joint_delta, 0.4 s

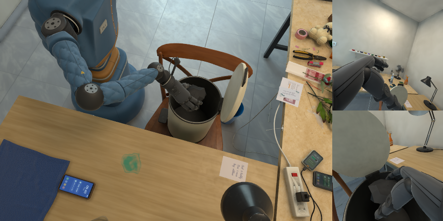R joints 111 50 -117 112 -153 64 -25, 666 -243 816, 53 41 -74, 62 -79 0, 85, tips 17 -6 124, 28 93 125, 6 97 124, -17 94 121. L joints 106 35 -27 130 62 -90 102, 455 82 1272, 36 -83 -43, -90 -18 -40, 96, tips 17 13 122, 29 -106 124, 6 -107 125, -18 -107 121. Torso joints 205. Camera 667 -761 1756, -10 40 -91, 96 27 2

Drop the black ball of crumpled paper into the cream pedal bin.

R500500500500501500500503t500498500i500501500m500501500r500502500
